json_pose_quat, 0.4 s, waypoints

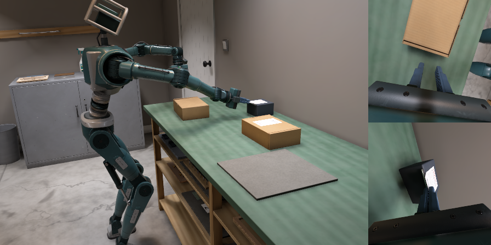R 762 -259 87, 95 -1 -31, 31 -1 95, 0. L 488 109 159, -3 -24 -97, -100 3 2, 28. Base. Camera -187 -1846 560, 32 90 -30, 94 -35 -5
{"right": {"position": [0.762, -0.259, 0.087], "rotation": [0.418, 0.576, 0.567, 0.414], "gripper": 0.000}, "left": {"position": [0.488, 0.109, 0.159], "rotation": [0.094, 0.693, -0.711, 0.078], "gripper": 0.028}, "base": [0.000, 0.000, 0.000]}

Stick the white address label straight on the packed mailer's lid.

{"right": {"position": [0.745, -0.257, 0.134], "rotation": [0.419, 0.577, 0.566, 0.413]}}
